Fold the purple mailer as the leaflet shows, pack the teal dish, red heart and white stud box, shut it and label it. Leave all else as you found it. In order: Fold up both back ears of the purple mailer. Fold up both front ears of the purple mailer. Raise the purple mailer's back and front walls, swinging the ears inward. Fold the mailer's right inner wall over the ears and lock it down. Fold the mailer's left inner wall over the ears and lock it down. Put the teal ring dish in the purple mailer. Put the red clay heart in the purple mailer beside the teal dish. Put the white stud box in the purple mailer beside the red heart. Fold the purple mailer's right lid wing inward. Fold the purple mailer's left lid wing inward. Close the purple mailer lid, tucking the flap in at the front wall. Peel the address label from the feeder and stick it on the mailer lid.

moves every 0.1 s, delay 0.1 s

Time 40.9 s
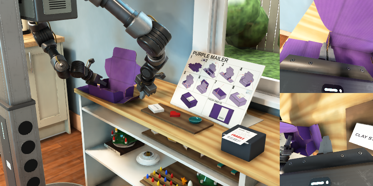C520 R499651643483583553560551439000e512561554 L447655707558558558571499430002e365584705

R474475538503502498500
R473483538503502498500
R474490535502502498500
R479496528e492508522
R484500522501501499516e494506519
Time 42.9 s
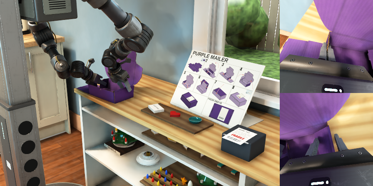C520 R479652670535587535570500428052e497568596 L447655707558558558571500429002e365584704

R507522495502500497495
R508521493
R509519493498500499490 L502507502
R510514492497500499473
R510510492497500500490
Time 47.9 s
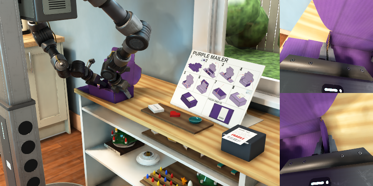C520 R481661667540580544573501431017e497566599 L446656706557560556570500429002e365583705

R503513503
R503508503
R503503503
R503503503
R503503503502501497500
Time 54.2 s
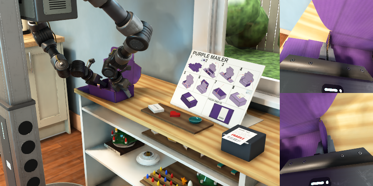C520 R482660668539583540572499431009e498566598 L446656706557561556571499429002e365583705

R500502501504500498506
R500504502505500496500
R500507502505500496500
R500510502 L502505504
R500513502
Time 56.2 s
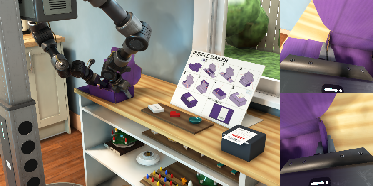C520 R482661668541581543572500430009e497567598 L446656706557561556570500429002e365583705

R502519500
R502520499
R501520500
hold
hold
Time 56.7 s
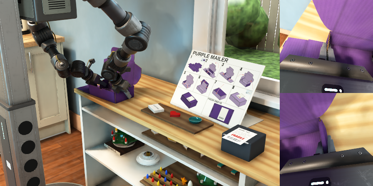C520 R482661668541581543572500430009e497567598 L446656706557561556570500429002e365583705

R502520500502499498508
hold
R501521500
hold
hold
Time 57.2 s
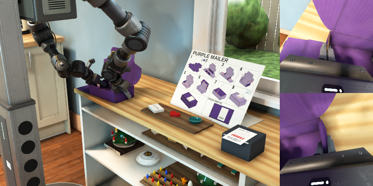C520 R482661668541581542572500430010e497567598 L446656706557561556570500429002e365583705

R502521500
hold
hold
hold
R502521500502500497510
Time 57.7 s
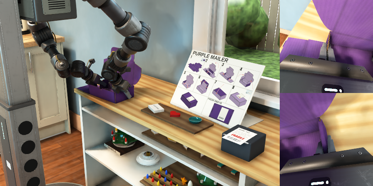C520 R482661668541581542572500430010e497567598 L446656706557561556570500429002e365583705

R501521500502500497504
hold
R501522501
hold
hold
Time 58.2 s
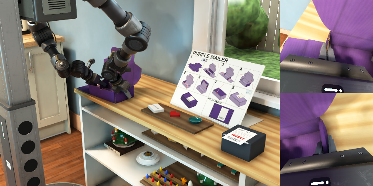C520 R482661668540581543572502431013e497567598 L446656706557561556570500429002e365583705

hold
hold
hold
hold
hold
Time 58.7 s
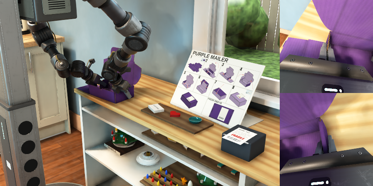C520 R482661668540581543572502431013e497567598 L446656706556561556570500429002e365583705

R503522499500500495503
R503523499499500494500
R503523498498500493500e481508513
R502502502500500500500 L502502503500500500500
R502502503500500501500
L502502503
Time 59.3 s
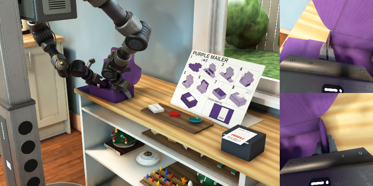C520 R482661668539582541573500431016e497567599 L446656706556562555570500429002e364583706

L502502501501500499500
hold
hold
R499501498504501495500 L502502501
R499498497508501490500
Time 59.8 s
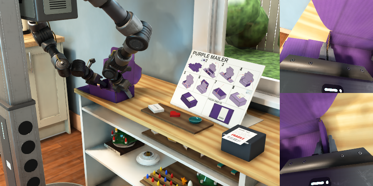C520 R483661669540581542572500431016e497566599 L446657707556562555570499429002e364583706

R499501495508501489500
R499506496505500491500
R499513496502500494500
R498517495500500496500
R498520495
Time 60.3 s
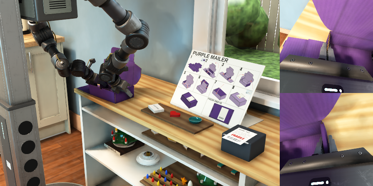C520 R483659668549574547571497430016e496566602 L447657706556562554570499428002e364583706

R498522496
R499522496
R499522496
R499522496
hold
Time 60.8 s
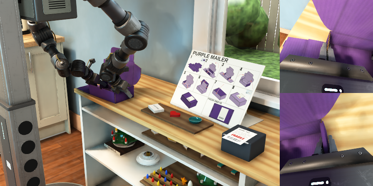C520 R483660668547576545572497431016e496566600 L446657706556562555570499429002e364583706

hold
hold
R499515497504501495500
R499507498505501497500
R499504498506501497500
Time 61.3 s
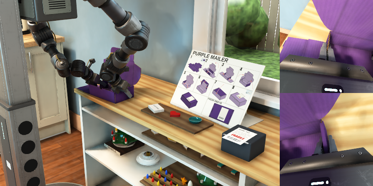C520 R482660668545577545572498431016e496567600 L446657706556562555570499429002e364583706

R499504498
hold
hold
hold
R500511497500500494506
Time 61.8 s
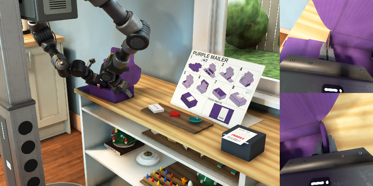C520 R483659668546575547571500430016e497566600 L446657706556562555570499429002e364583706

R502515496498500491500
R502519495497500490500
R502522495497500492500
R501522496499500494500
R501522497
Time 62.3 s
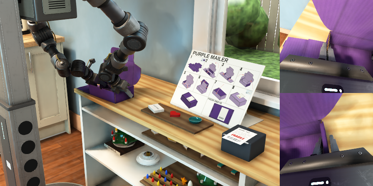C520 R483660668550575543572491431022e494567601 L446657706556562555570500429002e364583706

R501522497
hold
hold
R501520497504500494495
R500512499505501498500
R499505500506501502500
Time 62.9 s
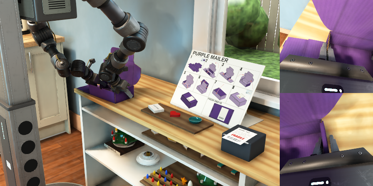C520 R483660668549576542572492431019e494568600 L446657706556562555570500428002e364583706

R499503500506501501500
hold
R500504500
hold
R500505499502500498500
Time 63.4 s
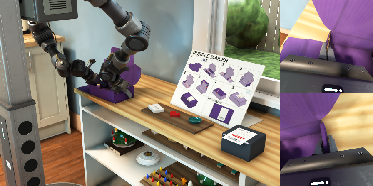C520 R483659668546576545572498430017e496567599 L446657706556562554570500428002e364583706

hold
hold
hold
R499505499500500501500e499500503
R499504500498500503483
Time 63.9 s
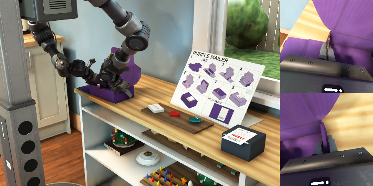C520 R483659668547576546571498430017e496567599 L446657706556562554570500428002e364583706

hold
hold
hold
L501502502501499499516
hold
hold
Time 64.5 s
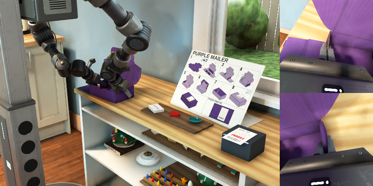C520 R482660668544578544572499430009e497567599 L447657706556562555570500429002e364583706

hold
L499498499
L492481494498500500500
L485464489494500502500e488488522
R500502500500500500500 L482461490488500503500e479481532
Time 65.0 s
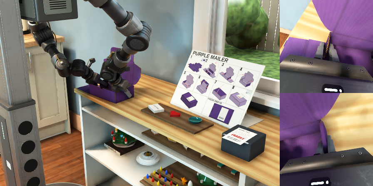C520 R482660668544578544572499430009e497567599 L446654706556562555570499429018e364583707

L483469493483501505500
L486480498482501504500
L487486501483501504500
L487491504485501503496
L484493510485502502500e460485511
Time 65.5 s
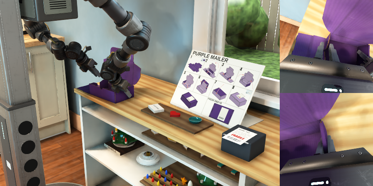C520 R482660668544578544571499430009e497567599 L438641703551577537570487430018e349574720

L481497514484503501482e468481515
L476502522483504501500e471474520
L471509528481505500500e472470521
L467516532479505499500
L465522531478505499500
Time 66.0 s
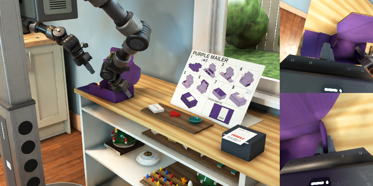C520 R482660668544578545572500430009e497566599 L429640712551585513567470432000e334564728

L466525529479505499500
L467527528480505499500
L475521521484504499500
L487510511491502499500
hold
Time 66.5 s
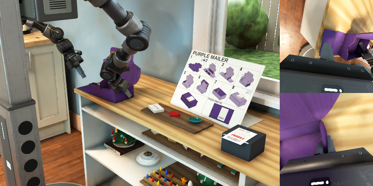C520 R482660668544578544572499430009e497566599 L413651726551584481562449441000e327556733

hold
hold
hold
R501502499500500500500 L501502500
R501502499501500501500 L500509500
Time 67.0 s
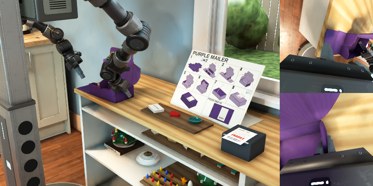C520 R482660668544578545572500430009e497566599 L413652727552583479561447442000e328556733

R501502499503500503500 L499517500499501501500
R502502499504500505500 L499522501498501502500
R502502499504500505500 L501521501
L508514494499501501500
L513505489
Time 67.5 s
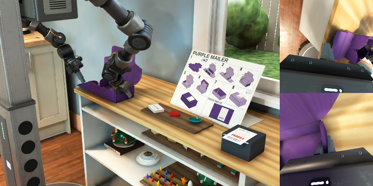C520 R483660668540578549571507430009e499565597 L413660727550583476562447442000e332560731

R500502499498500498500 L514496490501500500500
R500502500497500496500 L510489495503499500500
R499502500496500496500 L510480497503498500500e495491506
R498502501497500496500 L513471494502498499500
L520464490502498498500
